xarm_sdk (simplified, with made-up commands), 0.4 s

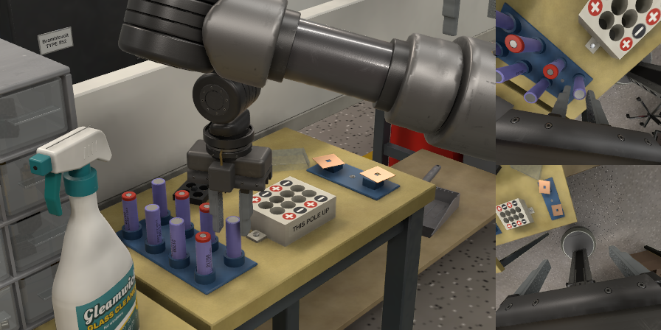R 376 -88 310, 0 0 -100, 0 -100 0, 110. L 472 333 75, 0 0 -100, -86 -51 0, 30. Camera -281 972 681, 66 -59 -46, -67 -74 -2
right.set_servo_cartesian([376.3, -87.8, 309.6, -180.0, 0.0, 0.0])
right.set_gripper_position(850)
left.set_servo_cartesian([471.9, 333.1, 74.9, 179.9, 0.0, -59.2])
left.set_gripper_position(233)

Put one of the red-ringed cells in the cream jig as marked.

right.set_servo_cartesian([376.2, -88.2, 309.4, -180.0, 0.0, -0.1])
left.set_servo_cartesian([471.5, 332.5, 79.6, 179.9, 0.1, -59.2])
left.set_gripper_position(124)
